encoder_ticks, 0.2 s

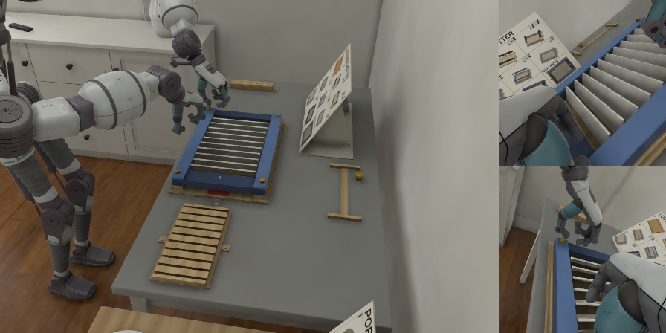R joints 68 44 -76 105 68 -51 -3, 625 -47 923, 0 -1 -100, 47 88 -1, 29, tips 24 24 134, 24 93 136, 9 55 93. L joints 97 51 -121 109 32 -42 78, 651 195 880, 0 -1 -100, -97 23 0, 11, tips 24 -36 133, 26 -81 135, 9 -54 92. Torso joints 556. Base. Camera 1044 -1325 1736, -13 80 -59, 99 17 0
2820,2546,1186,3245,2819,1467,2009,29,24,24,134,24,93,136,9,55,93,3147,2630,676,3294,2415,1573,2934,11,24,-36,133,26,-81,135,9,-54,92,556,0,0,2048

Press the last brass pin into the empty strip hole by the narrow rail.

2820,2546,1186,3245,2819,1468,2009,30,24,24,134,25,94,135,9,54,92,3147,2631,677,3294,2414,1572,2935,11,24,-35,133,26,-81,135,9,-54,92,556,0,0,2048
